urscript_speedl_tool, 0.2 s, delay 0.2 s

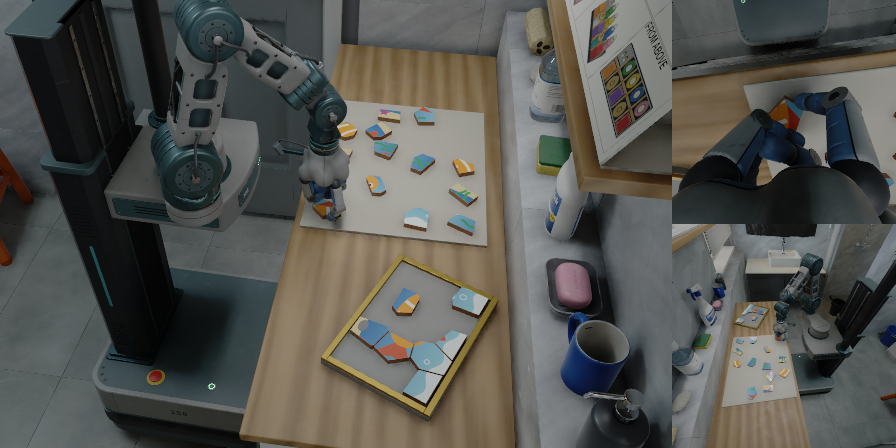R -10 1018 1077, 0 100 0, 87 0 50, 0, tips 0 22 127, 32 0 158, 0 -18 94, -32 0 158. Base. Camera 1047, 1 71 71, 100 -2 0

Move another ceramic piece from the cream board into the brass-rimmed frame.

speedl(in_tool([-0.008, 0.000, -0.068, 0.00, 0.00, 0.04]), a=5)
rq_move(255)
set_thumb([0.000, 0.000, 0.000])
set_index([0.000, 0.000, 0.000])
set_middle([0.000, 0.000, 0.000])
set_ring([0.000, 0.000, 0.000])
set_base([0.000, 0.000, 0.00])
